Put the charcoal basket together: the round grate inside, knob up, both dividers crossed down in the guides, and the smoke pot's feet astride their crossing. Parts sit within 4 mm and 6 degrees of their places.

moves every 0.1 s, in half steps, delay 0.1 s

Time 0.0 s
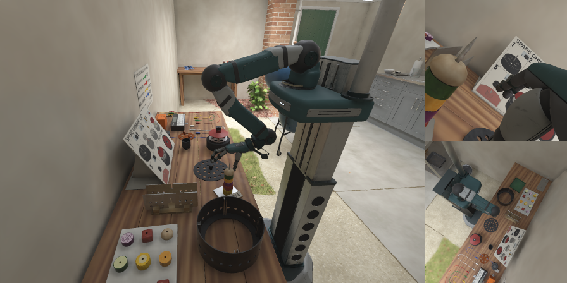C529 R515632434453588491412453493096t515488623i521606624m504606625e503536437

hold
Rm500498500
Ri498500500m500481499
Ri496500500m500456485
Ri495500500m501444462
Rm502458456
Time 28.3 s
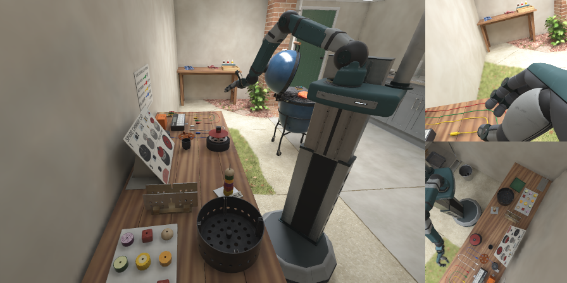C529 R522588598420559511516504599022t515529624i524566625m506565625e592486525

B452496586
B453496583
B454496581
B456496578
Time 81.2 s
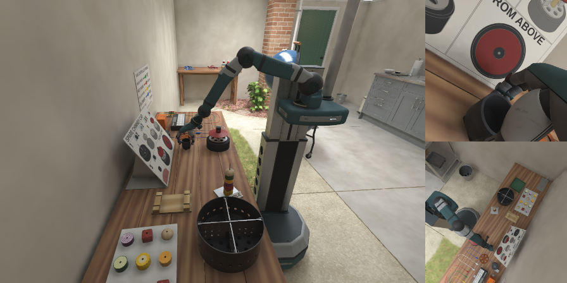C529 R461648514500600500401500515060t515510624i524584625m506585625e541525506

Rt500504500i500495500m500495500
Rt500504500i500495500m500495500
Rt500504500i500495500m500495500
Rt500500501i500499500m500499500
Rt501513498i499494499m500494498
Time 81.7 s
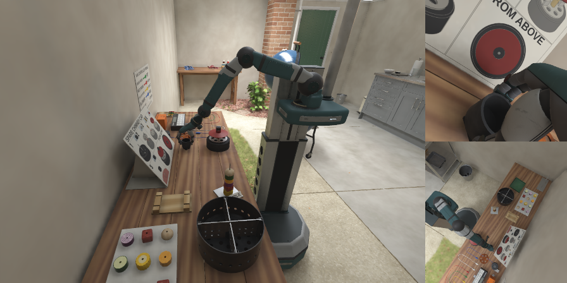C529 R461648514500600500401500515050t515514624i524579625m506579625e541525506

Rt502527495i499488499m500488497
Rt503536490i498483497m500483495
hold
Rt502535490i498481496m500481495
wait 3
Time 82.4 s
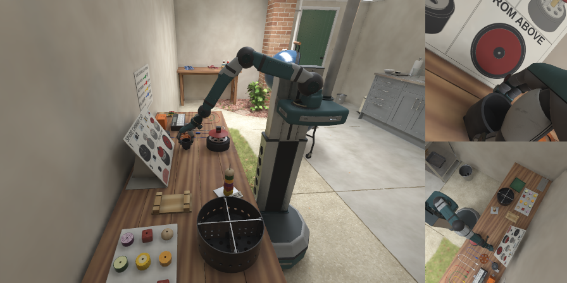C529 R461648514500600500401500515048t515516624i524578625m506579625e541525506

R500490500
R500476500
R498452499
R500430500
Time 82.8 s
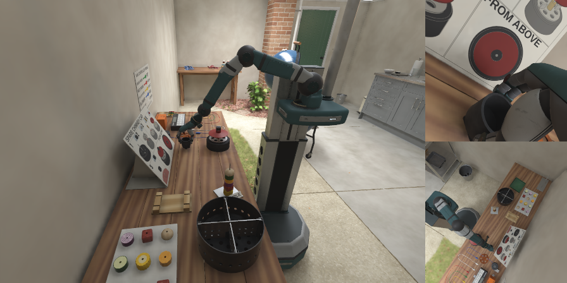C529 R461644514500600500401500515048t515516624i525578625m506579625e543521505

R500406500
R497396498
R482400487500498500500
R467416474500494500500
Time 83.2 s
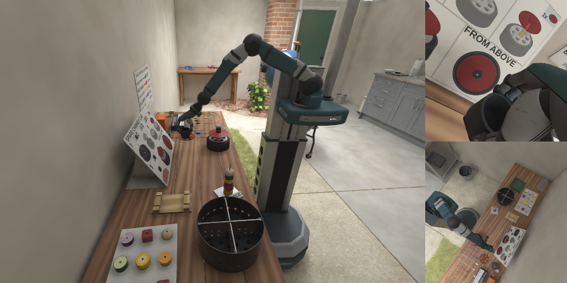C529 R460624513500600500401500515048t515516624i525578625m506579625e549508504

R452448465501492498500
R445476460498492499500t504536489
R458494466498494499500
R474496478
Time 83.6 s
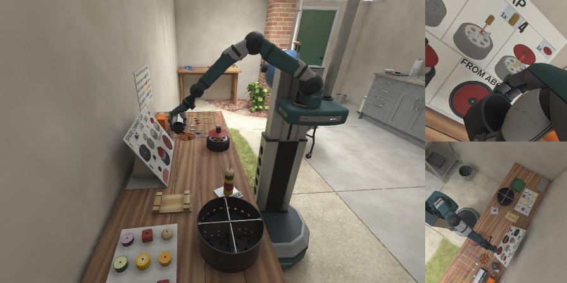C529 R450618506501600500400501510048t515516624i525578625m506579625e548510500

R488498489
hold
hold
hold
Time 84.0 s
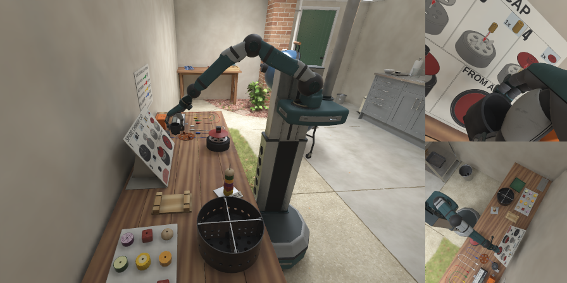C529 R448618504501600499400501509048t515516624i525578625m506579625e547511500

hold
B501500505
B503500515
B505500528
B507500539
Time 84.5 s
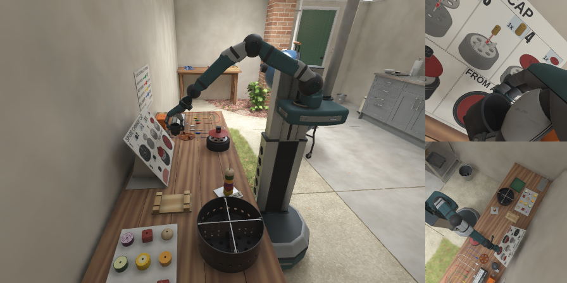C529 R448618499501600499400501506048t515516624i525578625m506579625e547511496

R502496497 B509500550
B511501559
B513501566
R501498498 B514501572
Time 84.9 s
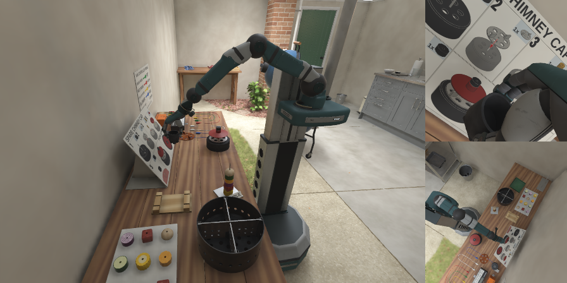C529 R452618469501600499400501491048t515516624i525578625m506579625e551511480

B515501577
R501498498502498501500 B515501581
B516501582
R503498500500500500500 B516501583
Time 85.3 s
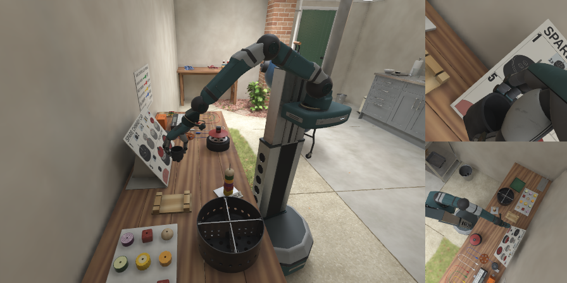C529 R466618426500600500405500469048t515516624i525578625m506579625e560511458

R502496501 B515501580
B515501577
B514501572
B513501566
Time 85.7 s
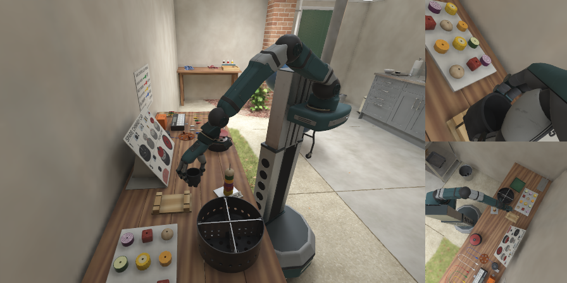C529 R490618387501600500415501448048t515516624i525578625m506579625e574511440

B511501557
R499498502 B509501548
B507501537
R499498502 B505500526
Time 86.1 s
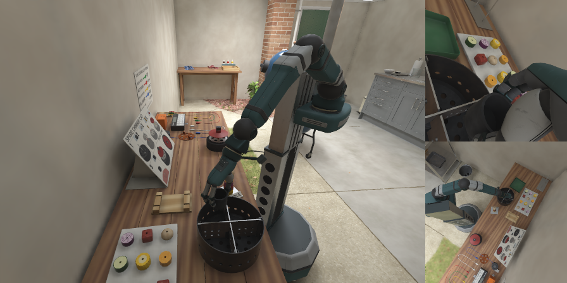C529 R512618364501600500424501435048t515516624i525578625m506579625e585511430

B503500514
R498496503
hold
hold
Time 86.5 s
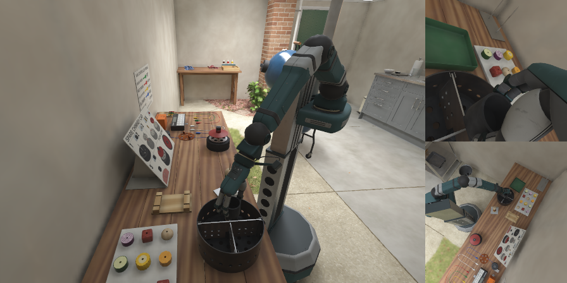C529 R517618359500600500426501432048t515516624i525578625m506579625e587511429

hold
R503506500
R503516500
R501522498
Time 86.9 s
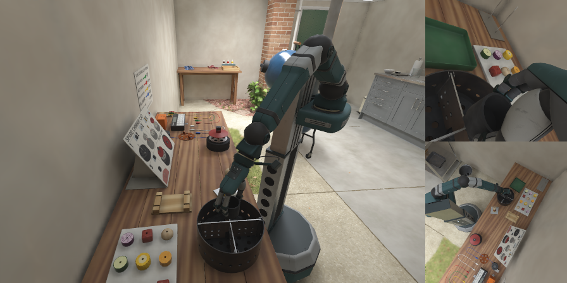C529 R517619359500600500426501432048t515516624i525578625m506579625e586512428

R501518498
R501510498
hold
hold
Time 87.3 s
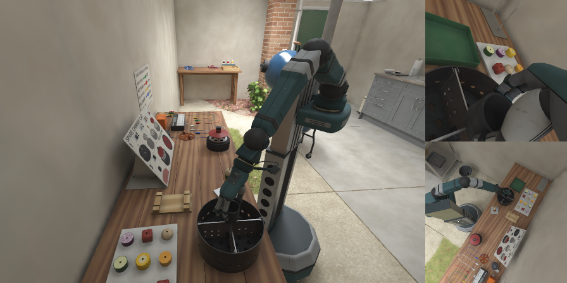C529 R517622359501600500426501432048t515516624i525578625m506579625e586514427

R503496500
R503498500
R500502500
R500506500
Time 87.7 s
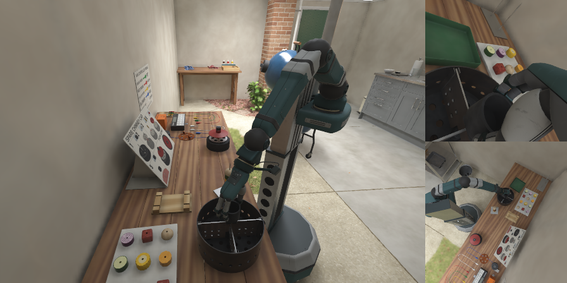C529 R517623359501600500426501432048t515516624i525578625m506579625e586514427

R500508500
R502508501
R502510501
R500510500
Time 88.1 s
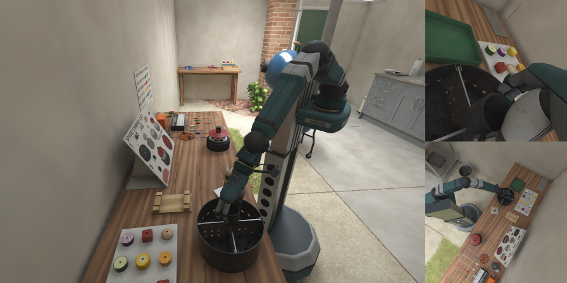C529 R517625359501600500426501432048t515516624i525578625m506579625e585516427

R500510500
R502508501
R502508501
R500506500
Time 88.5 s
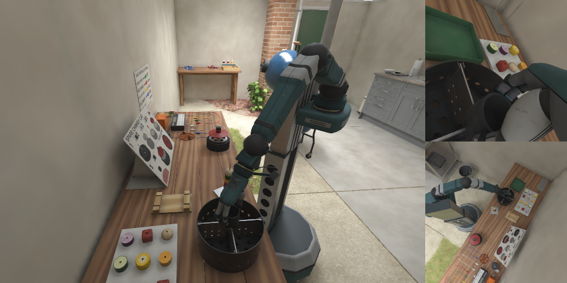C529 R517628359501600500426501432048t515516624i525578625m506579625e585517426

hold
hold
R502498501
hold
hold
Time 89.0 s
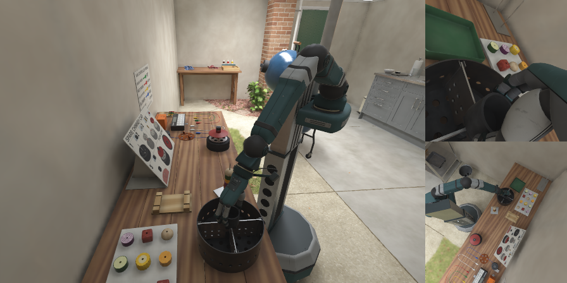C529 R517628359501600500426500432048t515516624i525578625m506579625e585518426

Rt504535490i497480496
R500500500t502519497i498490499m500490498
Rt499500500i501500500m500499500
Rt499498500i500502500m500502500
Rt500497500i500504500m500504500
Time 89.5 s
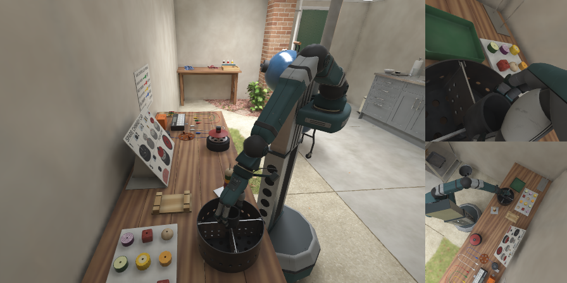C529 R517628359500600500426500432051t516513625i525579625m506580626e585518426

Rt500490499i499510500m500510500
Ri499510500m500510500
Rt500494500i500504500m500504500
Rt500500501i500499500
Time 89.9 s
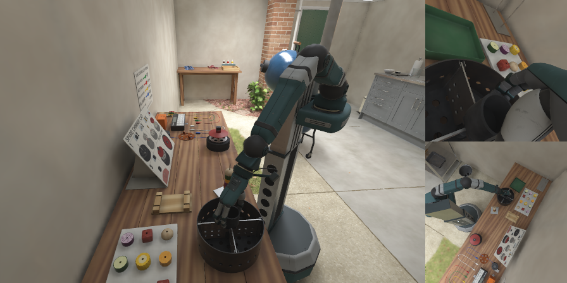C529 R517628359501600500426500432070t515505624i524589626m506589626e585518426

R502494501t500492501i500508500m500508500
R502482501t500492500
R500462500
R500438500
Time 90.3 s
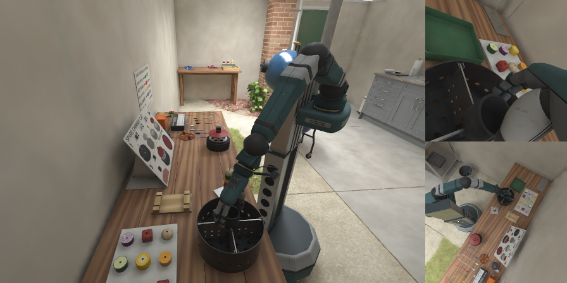C529 R517624359500600500426500432084t515498625i524596626m506596626e585515427

R512422511
R530414530
R551420549
R562430561
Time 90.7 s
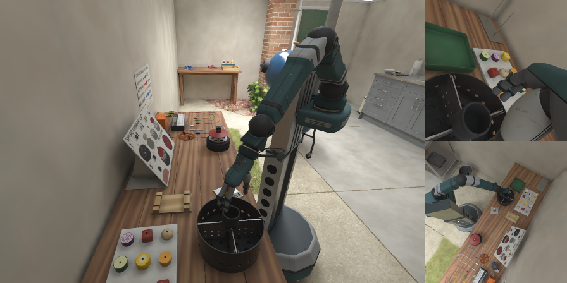C529 R523608364500600500426500432085t515497624i524597626m506597626e592500433

R567442561
R560452557501502498500
R547464544
R530476530
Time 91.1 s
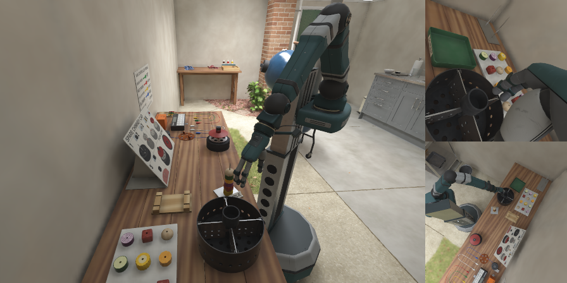C529 R535597376500600499426499433085t515497624i524597626m506597626e602486443

R517488515
R506496505
hold
hold
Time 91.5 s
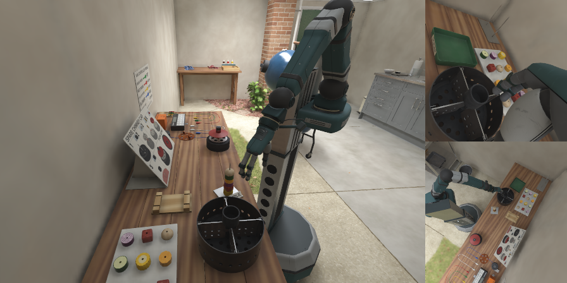C529 R537596378501600500426500433085t515497624i524597626m506597626e604484444

hold
R500500500500500500500
hold
hold
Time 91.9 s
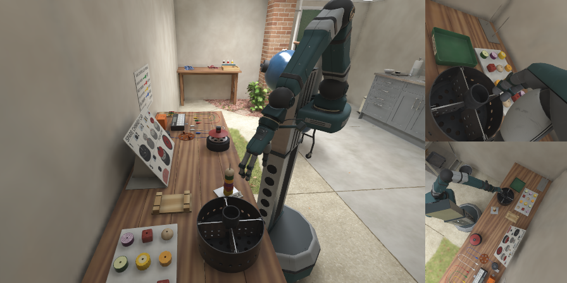C529 R537596378501600500426500433085t515497624i524597626m506597626e604484444

hold
hold
hold
hold
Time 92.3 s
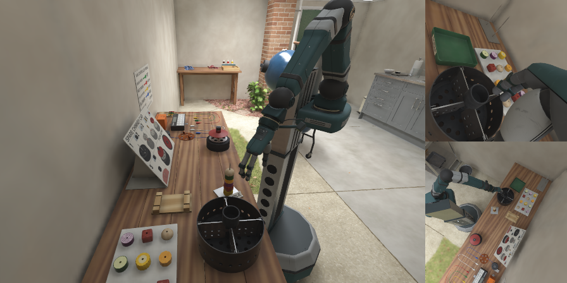C529 R537596378501600500426500433085t515497624i524597626m506597626e604484444

done
